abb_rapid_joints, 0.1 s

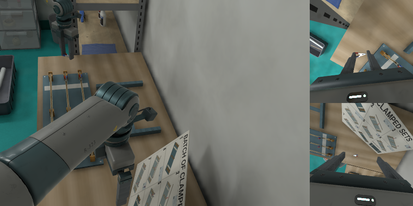R joints -7 97 -1 126 91 -80 37, 396 -493 303, 0 0 -100, 0 -100 0, 128. L joints 56 66 -88 117 -116 70 90, 442 379 79, -1 -1 -100, 59 -81 0, 43. Torso joints 863. Base. Camera 271 -829 917, 38 62 -69, 90 -41 14
T_ROB_R: MoveAbsJ [-6.8,96.5,-1.1,126.5,90.6,-79.7,36.7], vmax, fine, tool0;
T_ROB_R: g_MoveTo 128.0;
T_ROB_L: MoveAbsJ [55.7,66.3,-88.2,116.6,-116.1,70.3,90.4], vmax, fine, tool0;
T_ROB_L: g_MoveTo 43.2;
Set_torso [863.2];
Set_base [0.0,0.0,0.0];

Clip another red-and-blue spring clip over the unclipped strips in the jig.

T_ROB_R: MoveAbsJ [-6.3,96.5,-1.5,126.5,90.7,-79.9,36.7], vmax, fine, tool0;
T_ROB_L: MoveAbsJ [53.0,64.4,-90.1,112.2,-119.4,66.0,91.2], vmax, fine, tool0;
T_ROB_L: g_MoveTo 38.2;
Set_base [0.1,-0.1,0.0];
